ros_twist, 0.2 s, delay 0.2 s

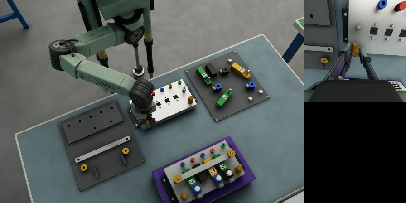R 647 -109 68, 0 0 -100, -7 100 0, 21. Base. Camera 1079 -246 1149, -41 17 -90, 41 91 -2

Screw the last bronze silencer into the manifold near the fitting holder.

twist: {linear: {x: -0.006, y: -0.010, z: 0.000}, angular: {x: 0.00, y: -0.01, z: -2.18}}
gripper: {position: 0.000}
cmd_vel: {linear: {x: 0.000, y: 0.000}, angular: {z: 0.00}}
